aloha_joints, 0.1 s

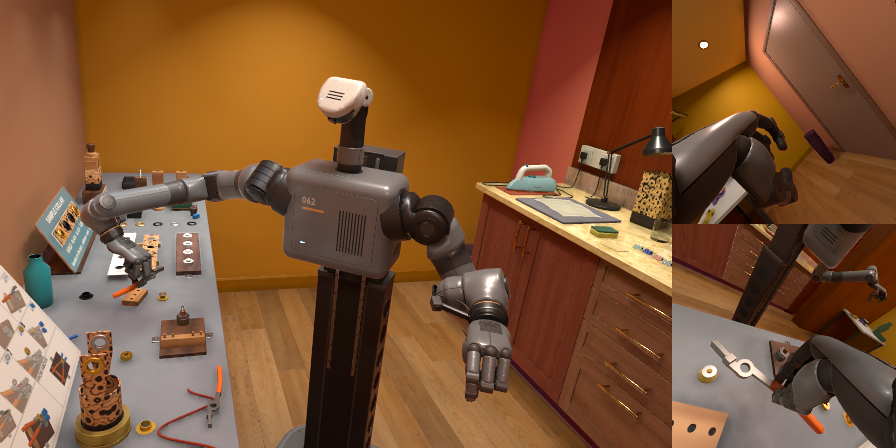R joints -47 60 42 102 109 -106 -111, 188 -553 112, -1 4 -100, -9 100 4, 5, tips 17 33 124, 24 56 125, 6 55 125, -14 42 56. L joints -7 33 15 137 16 -62 24, 529 401 309, 56 10 -82, -81 -14 -57, 14, tips 17 -25 108, 26 -67 109, 6 -44 75, -13 -40 66. Torso joints 685. Base. Camera 1205 397 809, -88 -32 -34, -37 93 9
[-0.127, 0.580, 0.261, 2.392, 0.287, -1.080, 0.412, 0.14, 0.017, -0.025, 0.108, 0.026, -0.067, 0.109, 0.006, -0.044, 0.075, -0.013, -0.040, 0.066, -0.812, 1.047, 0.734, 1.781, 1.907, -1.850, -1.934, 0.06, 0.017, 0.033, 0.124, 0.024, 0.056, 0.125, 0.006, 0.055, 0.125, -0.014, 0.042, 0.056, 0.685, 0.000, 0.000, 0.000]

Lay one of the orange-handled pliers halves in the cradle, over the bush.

[-0.131, 0.580, 0.265, 2.396, 0.289, -1.079, 0.411, 0.15, 0.017, -0.025, 0.108, 0.026, -0.068, 0.110, 0.006, -0.043, 0.074, -0.013, -0.040, 0.066, -0.816, 1.044, 0.740, 1.786, 1.908, -1.850, -1.932, 0.00, 0.019, 0.055, 0.117, 0.023, 0.046, 0.121, 0.006, 0.044, 0.120, -0.013, 0.043, 0.056, 0.685, -0.003, 0.000, 0.005]
